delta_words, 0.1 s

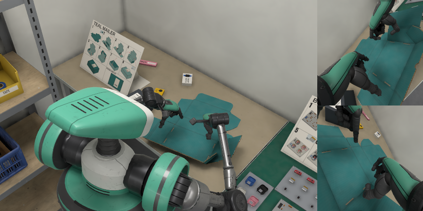R 226 1166 1023, 0 100 0, -6 0 100, 27, tips 16 18 106, 16 76 108, 6 43 74, -10 40 66, -21 39 60. L 65 1138 1065, 1 100 1, -87 1 -50, 70, tips 15 11 123, 15 -104 124, 6 -43 75, -10 -40 67, -22 -39 59. Base. Camera 1269, 0 70 72, 100 0 0

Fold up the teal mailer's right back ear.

R right 33 up 14 away 19 tipaway 2 tipleft 1 open 1t500500500i500500499m500500500r500501500l501500500 L right 28 down 24 away 7 cw 8 close 1t500500500i500500500m500500499r500500499l500500501 B500500500
